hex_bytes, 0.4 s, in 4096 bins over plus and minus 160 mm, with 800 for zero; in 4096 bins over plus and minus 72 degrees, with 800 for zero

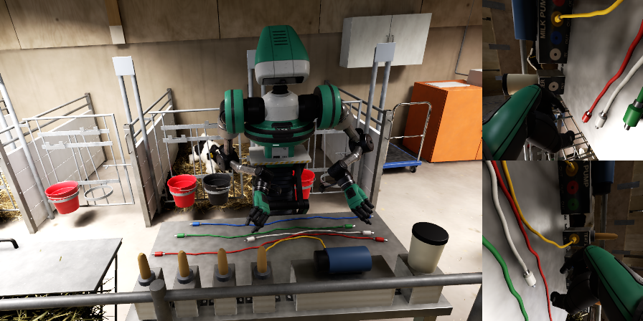R 6 694 915, -61 74 -29, 41 -1 -91, 22, tips 15 21 124, 15 73 126, 6 44 74, -10 40 66, -21 39 60. L 463 681 923, 66 72 -18, 26 0 96, 21, tips 15 -22 124, 15 -73 125, 6 -43 74, -10 -40 66, -21 -39 59. Base. Camera 771, -2 41 91, 100 5 0

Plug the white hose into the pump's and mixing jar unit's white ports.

9247D893187A818887C4E80080080080080080080080080080080080080080080094184599D77481976AC65800800800800800800800800800800800800800800800800800800
